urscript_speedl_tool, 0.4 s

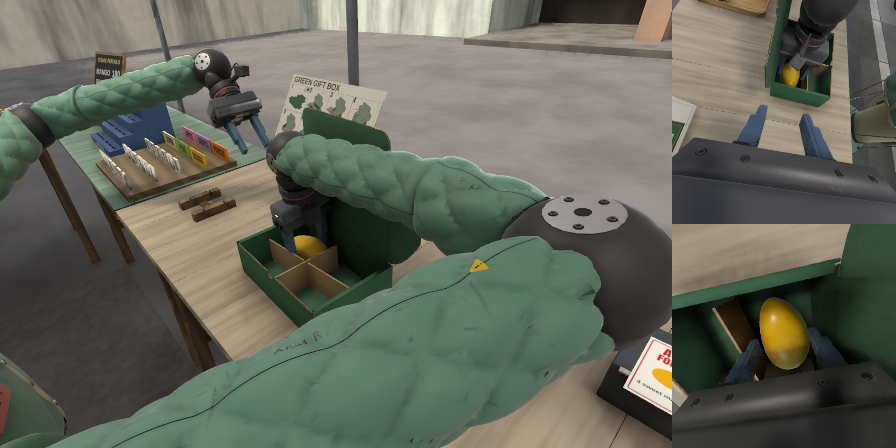R -84 463 651, 5 100 4, 76 -7 65, 67. L -201 297 822, 46 71 -54, -76 0 -65, 46. Base. Camera 513, -3 53 85, 100 5 0

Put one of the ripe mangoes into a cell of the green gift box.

speedl(in_tool([0.000, 0.002, -0.071, 0.00, 0.00, 0.00]), a=5) # right
rq_move(100) # right
speedl(in_tool([0.000, 0.000, 0.000, 0.00, 0.00, 0.00]), a=5) # left
rq_move(148) # left
set_base([0.000, 0.000, 0.000])
